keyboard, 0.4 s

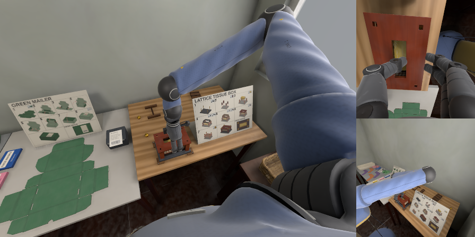R -23 642 388, 0 100 1, 33 1 -94, 41, tips 0 -32 176, 15 31 178, -15 31 178. Base. Head -19 48. Camera 1588, 0 75 67, 100 0 0

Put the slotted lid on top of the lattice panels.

> d2 f9 w2 x15
